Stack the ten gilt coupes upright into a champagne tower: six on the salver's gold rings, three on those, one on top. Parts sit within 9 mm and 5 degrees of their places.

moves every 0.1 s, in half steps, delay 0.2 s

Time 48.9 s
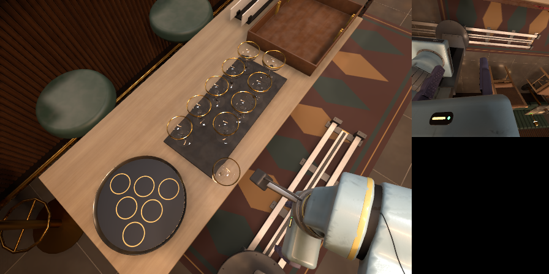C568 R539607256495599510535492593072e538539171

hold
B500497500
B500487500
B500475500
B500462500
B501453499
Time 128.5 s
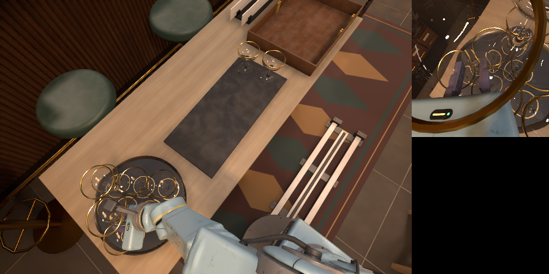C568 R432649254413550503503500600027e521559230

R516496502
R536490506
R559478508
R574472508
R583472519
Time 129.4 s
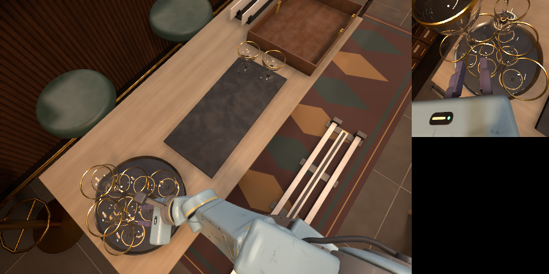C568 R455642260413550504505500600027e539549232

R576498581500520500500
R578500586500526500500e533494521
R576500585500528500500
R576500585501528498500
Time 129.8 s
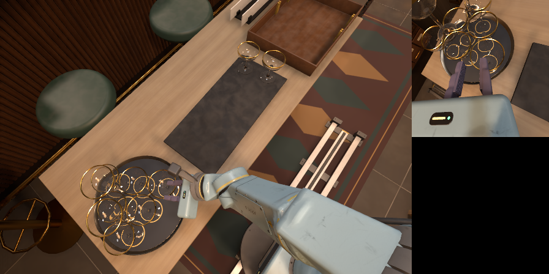C568 R473641278415550515517500599027e547547237

R575500583501530498500
R578500586500530500500
R576500585500530500500
R577500588500530500500
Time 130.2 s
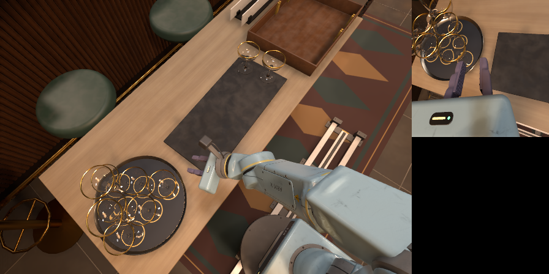C568 R490641296420550533538500592027e551547240

R576500585500530500500
R580500587500530500500
R579500584500530500500
R581500585500530500500
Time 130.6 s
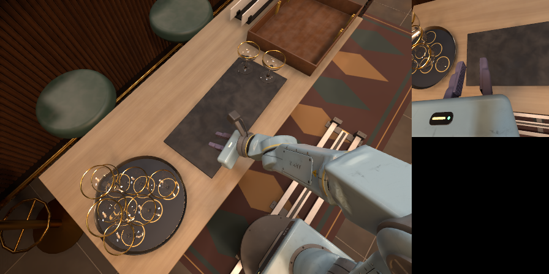C568 R507641315429550550558501582027e554548245

R579500584501530498500
R577500584501530498500
R579500584500530500500
R581500585502530501500
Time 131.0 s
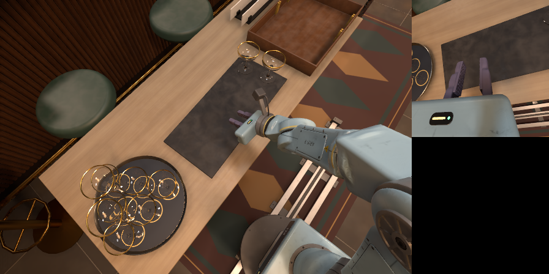C568 R524641333442551564574500567027e554550252

R579500582500530500500
R579502582500528500500
R579504582500526500500
R578508582500522500500e514528553
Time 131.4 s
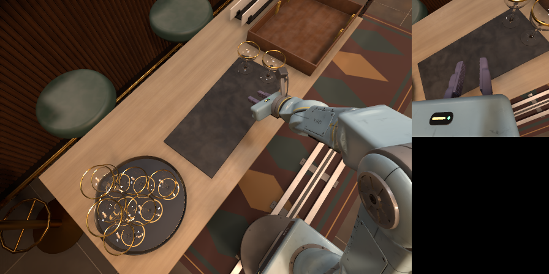C568 R542641352458550575587501549027e555555261

R575514578501516498500e519532555
R564522568501510498500
R548528553500506500500
R527520530
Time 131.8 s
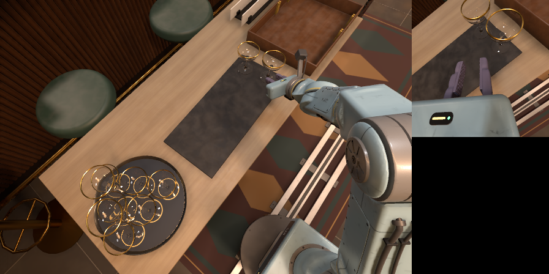C568 R559643369469551581593500536027e558562273

hold
hold
hold
R505528508
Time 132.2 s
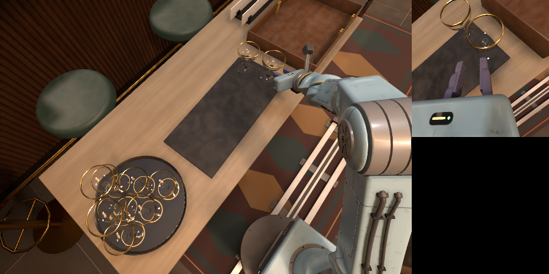C568 R564646374471550581594500534027e559565277

R512558520
R514580529
R513584533
R506576541502500501500
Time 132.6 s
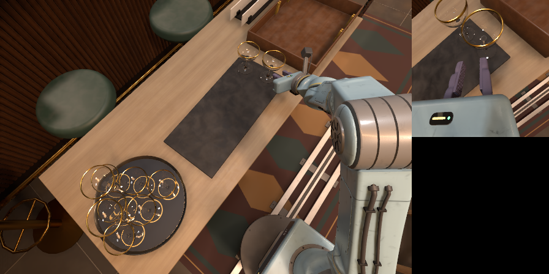C568 R565655377471551581594500534027e558572284

R496562548
R487544549
R483530549
R482518540
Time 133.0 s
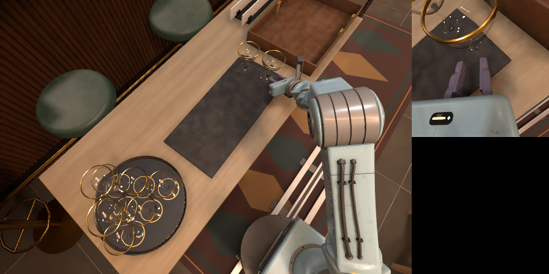C568 R566670387470550581594500534027e557586295

R482512534
R486508525
R489504517
hold
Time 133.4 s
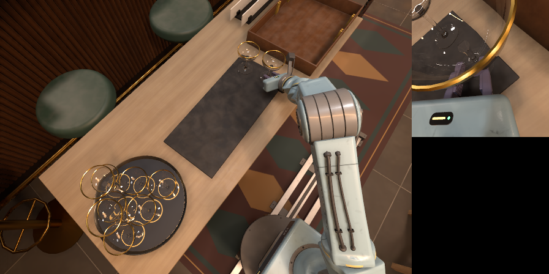C568 R562674395470550581594500534027e556592299

R497500501
R498500499500500500472
hold
hold
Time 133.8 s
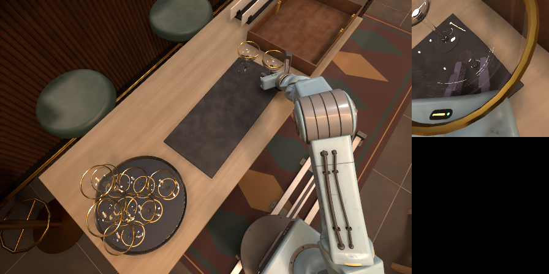C568 R561674397470550581594500534027e556593299

hold
hold
hold
R502500501
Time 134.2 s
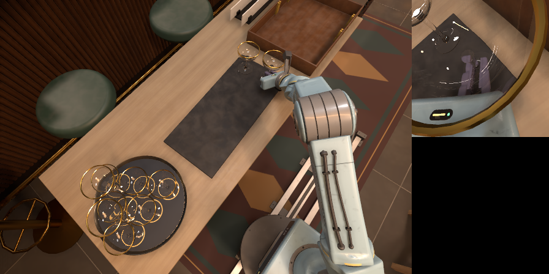C568 R561674397470550581594500534009e556593299

hold
hold
hold
R498474499
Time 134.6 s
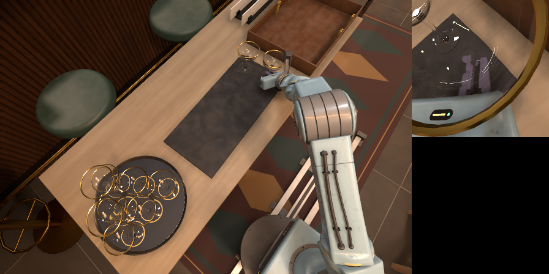C568 R561674397470550581594500534009e556593299

R496450494
R484440481
R469448464500498500500
R448456446500492500500
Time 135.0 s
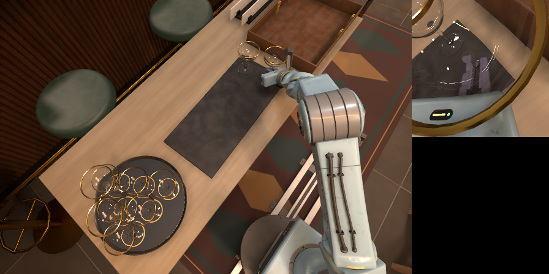C568 R560666395470550581594500534009e556587295

R434464432500488500500
R427472424500484500500
R424478421500480500500
R424480419500476500500
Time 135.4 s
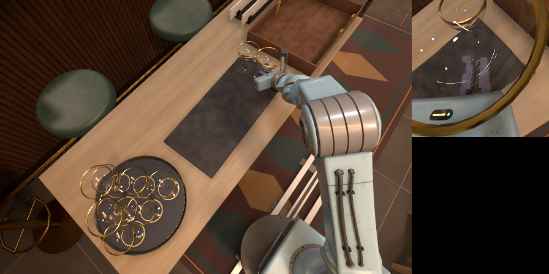C568 R546658381464550579591500542009e550575284

R424482421500474500500
R424482421500472500500
R422482418500472500500
R424482419500474500500
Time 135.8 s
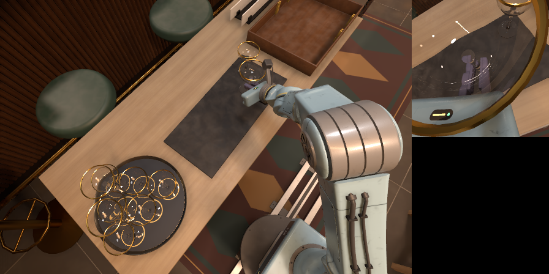C568 R530654364450550571582500558009e547567275

R422482418498474499500
R424482419498474499500
R423482416500474500500
R425482417499474502500
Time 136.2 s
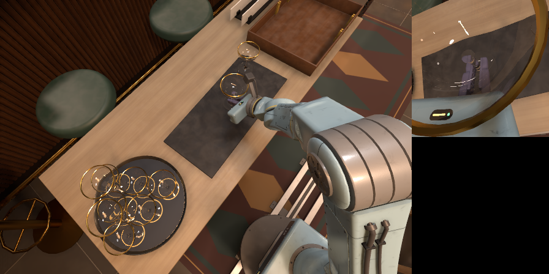C568 R513650346437550560569500573009e546560265

R426482420499474502500e502480467
R424480419500474500500
R425482417500472500500
R427482418500474500500
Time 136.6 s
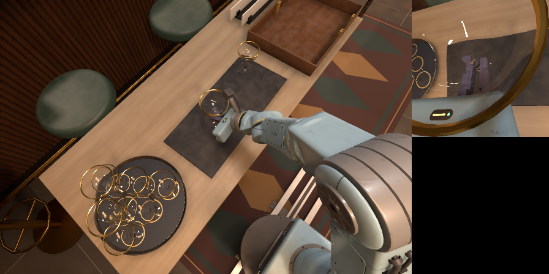C568 R496646328427550546554500584009e545555256

R425482417500474500500
R427482418500474500500
R426482420499474502500
R427482418499476502500
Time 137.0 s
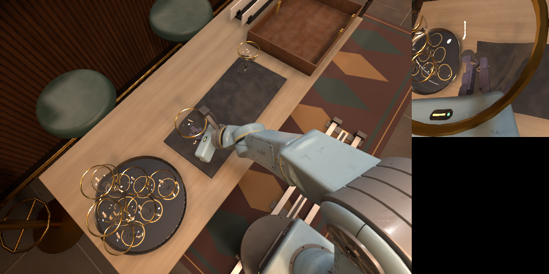C568 R482643312420550533538500592009e544553251

R429484419500480500500
R427486418500484500500
R428490420500490500500
R431498424500494500500
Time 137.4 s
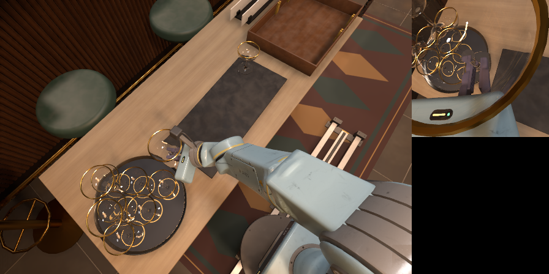C568 R464639292415550518521500598009e541551242

R439504431
R450514446
R464520460
R484512481
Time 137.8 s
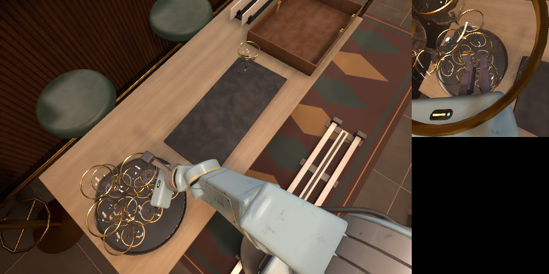C568 R450640277415550516518500598009e534552236

R496504494
hold
hold
R494508493
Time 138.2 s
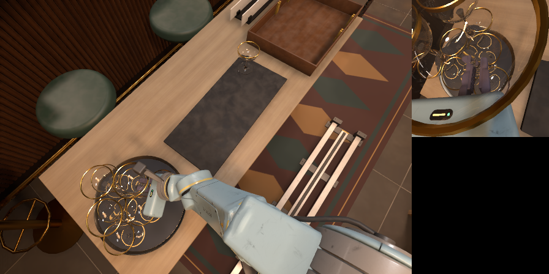C568 R448642275415550516519500598009e532553235

R490518487
R490522487
R494520493
R497516497
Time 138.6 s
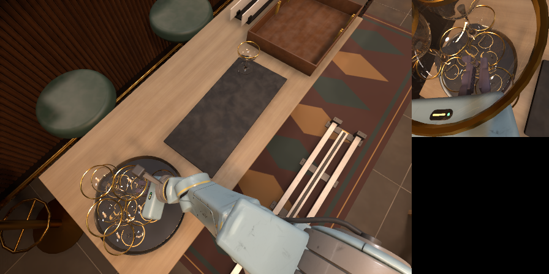C568 R446645273415550516519500598009e530554235

R498514499
R502512501
R502510501
hold
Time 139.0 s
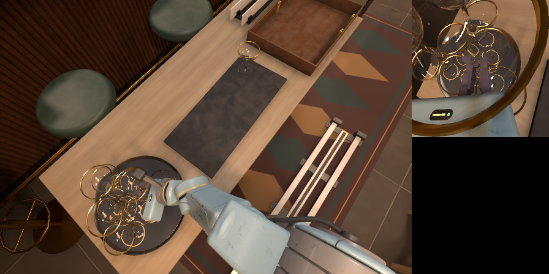C568 R446648273415550516518500598009e526556235

R500502500500500500518
hold
hold
hold
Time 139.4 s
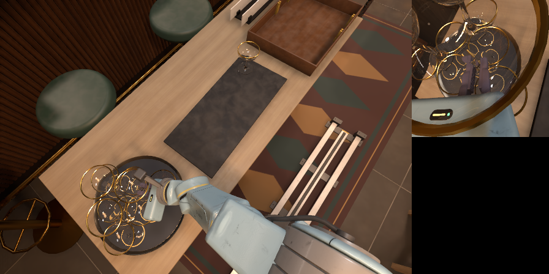C568 R446649273415550516519500598011e526557235

hold
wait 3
R515496499
R534490500
R553480497
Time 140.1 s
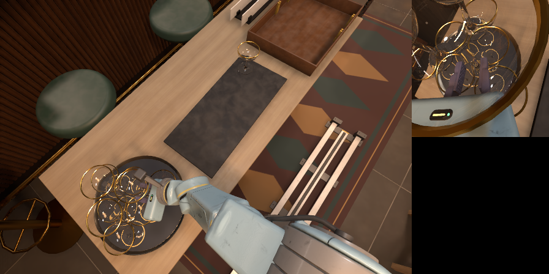C568 R446649273415550516518500598027e526556235

R566474496
R571472506
R570478525
R567486550498504499500
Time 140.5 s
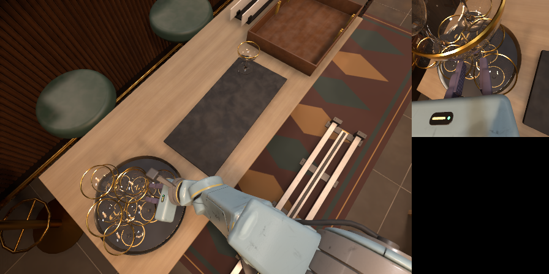C568 R459644272415550516519500598027e537550234

R566490568498508499500
R564494583500512500500
R562498589500518500500
R559500590500522500500
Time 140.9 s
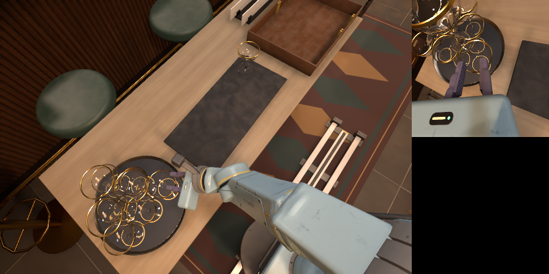C568 R474641284416550519523500597027e545548238

R559500592500524500500
R559500592502526501500
R559500592502526501500
R561500592500526500500
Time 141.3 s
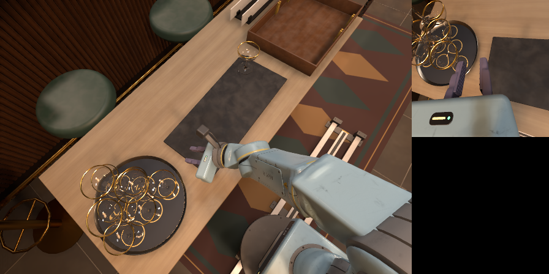C568 R487641304420550533538500592027e547550244

R561498592500526500500e511510532
R559500590500526500500
R559500592500526500500
R559500592501526498500
